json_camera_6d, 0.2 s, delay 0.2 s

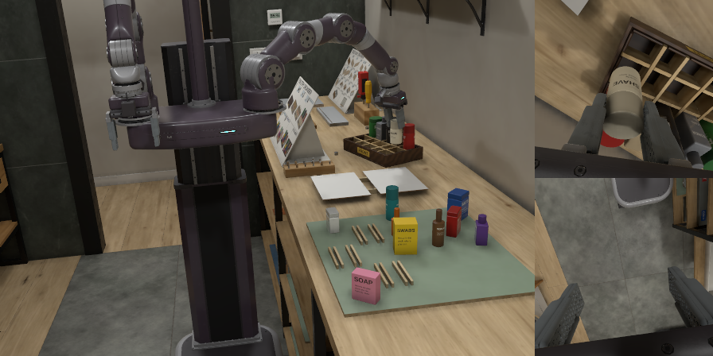R -334 -90 1447, 7 94 34, 99 -10 8, 94. L 466 -197 2070, 25 85 46, -64 -21 74, 39. Base. Camera 705, -7 -94 -34
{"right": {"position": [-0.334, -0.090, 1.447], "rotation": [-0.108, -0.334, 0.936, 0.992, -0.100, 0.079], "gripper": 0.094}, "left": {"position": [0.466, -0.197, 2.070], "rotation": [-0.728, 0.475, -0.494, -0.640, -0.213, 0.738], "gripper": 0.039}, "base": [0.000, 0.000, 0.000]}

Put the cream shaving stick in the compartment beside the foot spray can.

{"right": {"position": [-0.334, -0.090, 1.446], "rotation": [-0.108, -0.334, 0.936, 0.992, -0.098, 0.079], "gripper": 0.094}, "left": {"position": [0.469, -0.187, 2.088], "rotation": [-0.714, 0.484, -0.507, -0.657, -0.212, 0.723], "gripper": 0.033}, "base": [0.000, 0.000, 0.000]}
